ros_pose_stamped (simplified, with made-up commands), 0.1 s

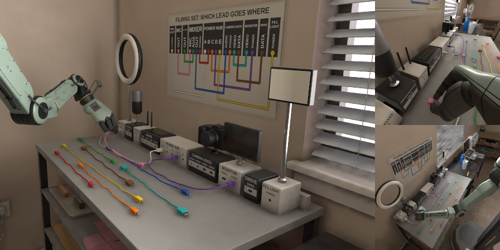R 569 443 863, 46 25 -85, 25 -96 -15, 0, tips 20 43 148, 22 69 150, 8 54 76, -13 51 68. Base. Camera 209 -1006 1217, 44 87 -22, 89 -45 3
pose: {position: {x: 0.5686, y: 0.4434, z: 0.8626}, orientation: {x: -0.957, y: -0.103, z: -0.251, w: 0.104}}
gripper: {position: 0.0001}
thumb: {thumb_x: 0.0199, thumb_y: 0.0426, thumb_z: 0.1481}
index: {index_x: 0.0220, index_y: 0.0694, index_z: 0.1499}
middle: {middle_x: 0.0081, middle_y: 0.0541, middle_z: 0.0761}
ring: {ring_x: -0.0135, ring_y: 0.0513, ring_z: 0.0677}
base: {forward: 0.0000, left: 0.0000, turn_left: 0.000}

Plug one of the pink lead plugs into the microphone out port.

pose: {position: {x: 0.5776, y: 0.4525, z: 0.8564}, orientation: {x: -0.962, y: -0.039, z: -0.255, w: 0.090}}
gripper: {position: 0.0000}
thumb: {thumb_x: 0.0211, thumb_y: 0.0537, thumb_z: 0.1441}
index: {index_x: 0.0237, index_y: 0.0573, index_z: 0.1456}
middle: {middle_x: 0.0081, middle_y: 0.0542, middle_z: 0.0760}
ring: {ring_x: -0.0135, ring_y: 0.0513, ring_z: 0.0683}
